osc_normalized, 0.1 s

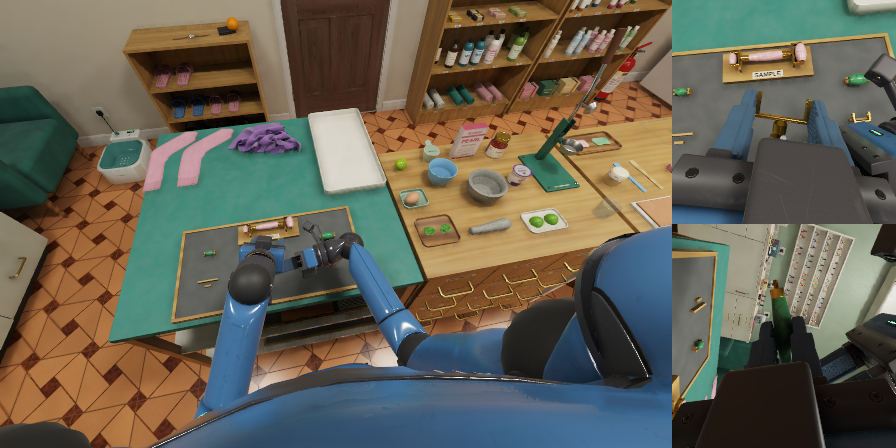R 420 92 181, -12 99 -1, -43 -4 90, 17. L 478 81 221, 75 -7 -66, -23 -96 -16, 51. Base. Camera 99 -15 839, 54 -12 -83, -21 -98 0

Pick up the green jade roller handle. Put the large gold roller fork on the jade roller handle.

[0.000, 0.000, 0.000, 0.000, 0.000, 0.000, 1.00, 0.000, 0.000, 0.000, 0.000, 0.000, 0.000, -0.31, 0.000, 0.000, 0.000]
